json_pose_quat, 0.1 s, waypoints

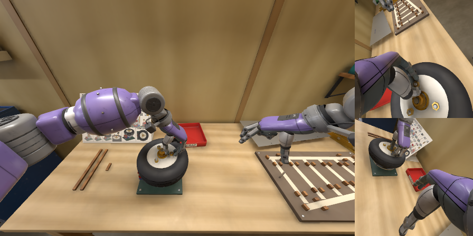R 416 -266 1070, 0 0 -100, 70 71 0, 96, tips 15 -12 123, 23 106 124, 6 106 125, -10 40 66. L 466 22 996, -5 25 -97, -18 95 26, 18, tips 15 -30 124, 23 -63 125, 6 -64 125, -10 -40 65. Base. Head 0 34. Camera 164 0 1360, 83 0 -56, 0 -100 0
{"right": {"position": [0.416, -0.266, 1.070], "rotation": [0.002, 0.381, 0.925, 0.000], "gripper": 0.096, "thumb": [0.015, -0.012, 0.123], "index": [0.023, 0.106, 0.124], "middle": [0.006, 0.106, 0.125], "ring": [-0.010, 0.040, 0.066]}, "left": {"position": [0.466, 0.022, 0.996], "rotation": [0.013, 0.095, -0.987, -0.128], "gripper": 0.018, "thumb": [0.015, -0.030, 0.124], "index": [0.023, -0.063, 0.125], "middle": [0.006, -0.064, 0.125], "ring": [-0.010, -0.040, 0.065]}, "base": [0.000, 0.000, 0.000], "head": [0.001, 0.600]}

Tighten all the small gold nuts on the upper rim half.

{"right": {"position": [0.416, -0.265, 1.069], "rotation": [0.000, 0.376, 0.927, 0.001], "index": [0.023, 0.106, 0.125], "middle": [0.007, 0.107, 0.125]}, "left": {"position": [0.466, 0.023, 0.994], "rotation": [0.013, 0.096, -0.987, -0.129], "gripper": 0.021, "index": [0.023, -0.065, 0.126], "ring": [-0.010, -0.040, 0.066]}, "head": [-0.006, 0.599]}
